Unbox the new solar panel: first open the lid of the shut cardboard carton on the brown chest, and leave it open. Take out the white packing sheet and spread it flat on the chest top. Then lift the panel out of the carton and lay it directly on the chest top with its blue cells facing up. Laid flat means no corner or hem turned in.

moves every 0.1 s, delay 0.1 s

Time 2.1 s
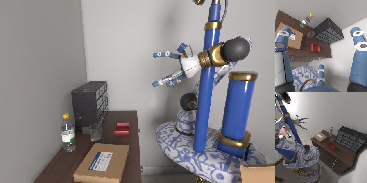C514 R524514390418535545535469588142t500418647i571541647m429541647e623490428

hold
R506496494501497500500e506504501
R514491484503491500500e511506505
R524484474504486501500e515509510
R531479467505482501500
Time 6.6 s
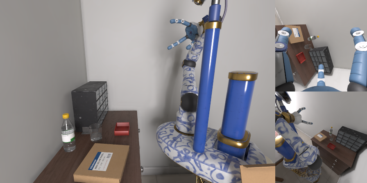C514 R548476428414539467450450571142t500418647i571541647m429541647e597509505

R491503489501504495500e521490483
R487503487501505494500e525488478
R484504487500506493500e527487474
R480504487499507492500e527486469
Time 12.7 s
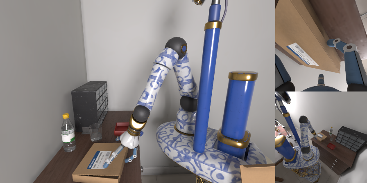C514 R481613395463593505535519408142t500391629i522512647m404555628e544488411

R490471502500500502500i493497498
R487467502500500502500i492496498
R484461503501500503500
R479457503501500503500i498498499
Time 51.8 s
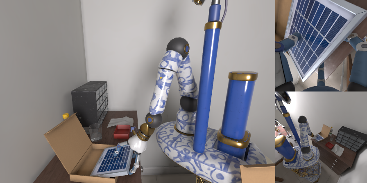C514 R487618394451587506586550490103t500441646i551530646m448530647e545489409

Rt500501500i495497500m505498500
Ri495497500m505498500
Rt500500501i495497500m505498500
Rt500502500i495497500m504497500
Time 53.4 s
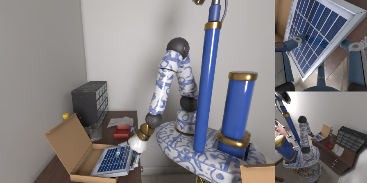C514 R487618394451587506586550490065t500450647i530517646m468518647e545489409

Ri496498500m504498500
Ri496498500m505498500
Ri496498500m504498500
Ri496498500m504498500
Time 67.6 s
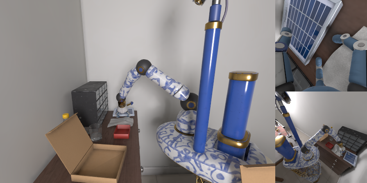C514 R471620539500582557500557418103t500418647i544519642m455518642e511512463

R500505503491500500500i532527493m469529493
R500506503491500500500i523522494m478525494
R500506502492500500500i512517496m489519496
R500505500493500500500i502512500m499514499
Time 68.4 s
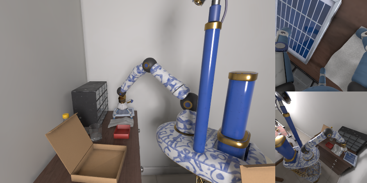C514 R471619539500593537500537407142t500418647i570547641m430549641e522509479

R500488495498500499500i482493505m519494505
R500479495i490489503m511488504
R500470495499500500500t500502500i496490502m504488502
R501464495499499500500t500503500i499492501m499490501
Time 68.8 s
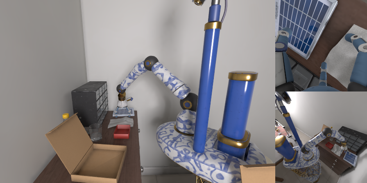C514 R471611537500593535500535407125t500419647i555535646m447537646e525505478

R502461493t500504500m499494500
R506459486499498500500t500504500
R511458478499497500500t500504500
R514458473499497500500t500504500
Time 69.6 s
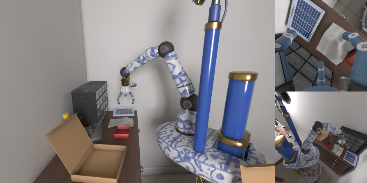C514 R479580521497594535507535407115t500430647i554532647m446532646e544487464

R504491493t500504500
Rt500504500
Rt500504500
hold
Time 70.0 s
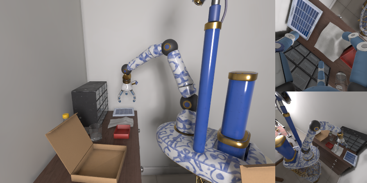C514 R481576518497594534508534406111t500435647i554532647m446532646e548484461

R498507504497501500500
R495517509493501499500
R492529515488502499500
R490538519484502500500
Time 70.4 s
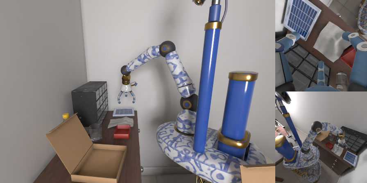C514 R479583521499597525507525403110t500437647i554532647m446532646e543488468

R489542522482502500500
R488544523482502501500
R488543521482503501500
R489542520483503500500
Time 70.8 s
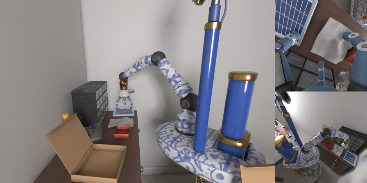C514 R474601529500600499504499400110t500437647i554532647m446532646e534505487

R492537516487502500500
R495530508493501501500
R498522501
R499517497
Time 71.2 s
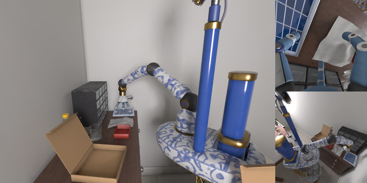C514 R471613533501599486502486401110t500437647i554532647m446532646e530518496

R500511495500500500500
R500504491
R500502488t500501500
R500502487t500503500
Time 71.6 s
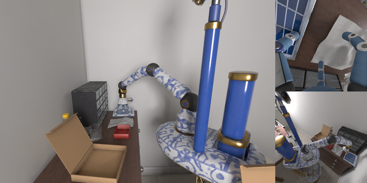C514 R471616530500599487502487401112t500434646i554532647m446532646e530518496

R500501487t500504500
R500501486t500505500
R500500488t500506501
R500497489t500507501
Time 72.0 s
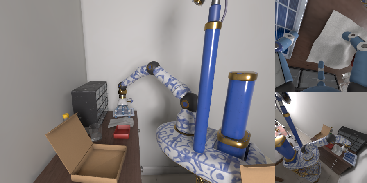C514 R471617526500599487502487401112t500433646i554532647m446532646e530516494

R501487492500500500500t500507501
R502473495503499500500t500506501
R506460496507498500500t500501500e509469477
R509452494512498500500t500497500
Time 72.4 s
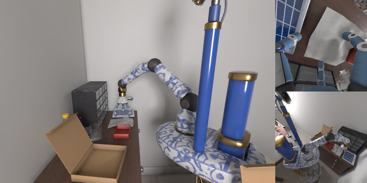C514 R473607523500600492503492400107t500440647i554532647m446532646e533507488

R510448492515497500500
R511447491516497500500
R510452492514497500500
R509460494512498500500
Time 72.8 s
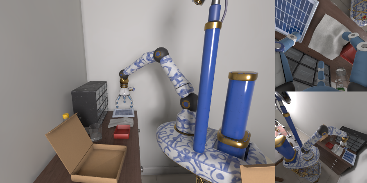C514 R476588521498599511507511401109t500437647i554532647m446532646e539494476

R505474496508498499500
R502488498
hold
hold
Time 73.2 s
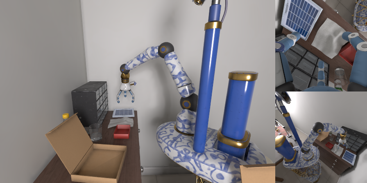C514 R478578519498598521509521403110t500437647i554532647m446532646e544487468

hold
hold
hold
hold
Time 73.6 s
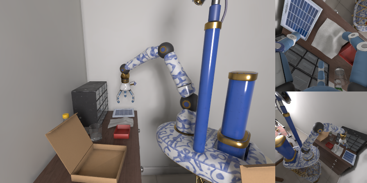C514 R478578519498598520509521403110t500437647i554532647m446532646e544487468

hold
hold
hold
hold
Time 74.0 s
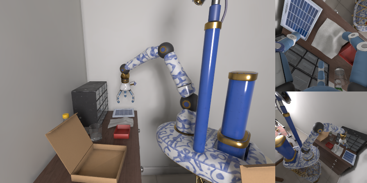C514 R478578519498598520509521403110t500437647i554532647m446532646e544487468

done
